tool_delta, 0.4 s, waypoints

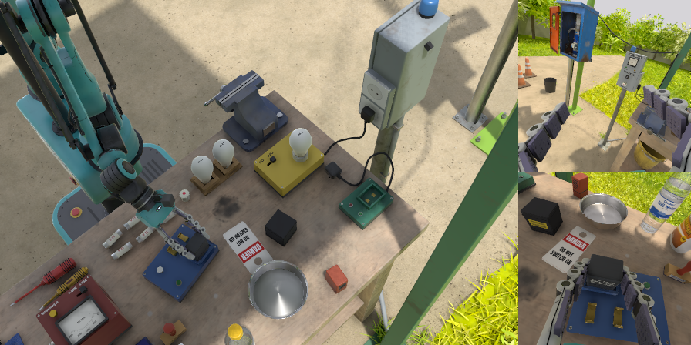R -244 1304 534, 63 64 -43, -56 0 -83, 49. L -344 1040 1416, 96 12 -26, -18 -43 -88, 116. Camera 1389, -5 87 49, 100 6 0

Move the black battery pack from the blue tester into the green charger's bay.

R527496480500499497485 L500500500
